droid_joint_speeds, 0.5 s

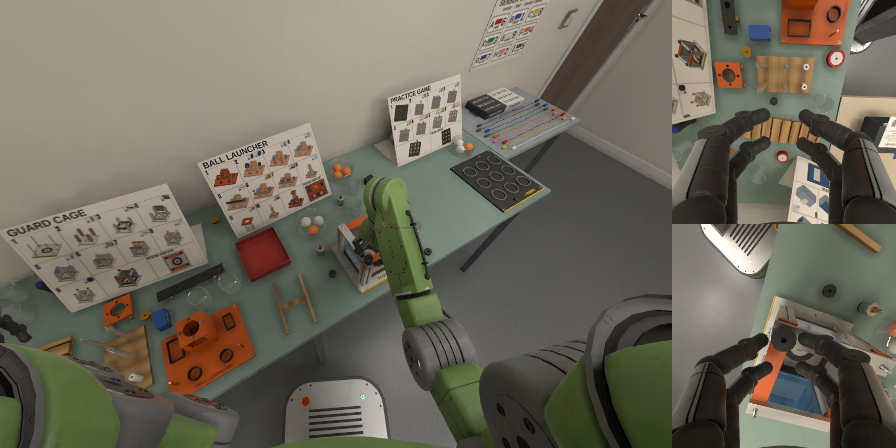R joints -9 -21 71 60 123 144 85, 466 -134 172, 0 -1 -100, 68 74 -1, 32, tips 18 -24 147, 18 24 147, -18 21 146, -18 -22 146. L joints 70 -5 87 35 71 -160 28, 232 617 284, 0 -1 -100, -89 -46 0, 30, tips 18 23 146, 18 -23 147, -18 -23 147, -18 23 146. Torso joints 820. Base. Camera 105 -3 837, 58 -4 -81, -6 -100 0

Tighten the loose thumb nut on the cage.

[-0.09, -0.08, 0.29, -0.31, 0.16, -0.22, -1.87, 0.75, 0.000, 0.000, 0.000, 0.000, 0.000, 0.000, 0.000, 0.002, 0.002, 0.000, 0.000, 0.000, 0.00, 0.00, 0.02, -0.02, 0.01, -0.01, 0.01, 0.76, 0.000, 0.000, 0.000, 0.000, 0.000, 0.000, 0.000, 0.000, 0.000, 0.000, 0.000, 0.000, -0.005, 0.000, 0.000, 0.000]
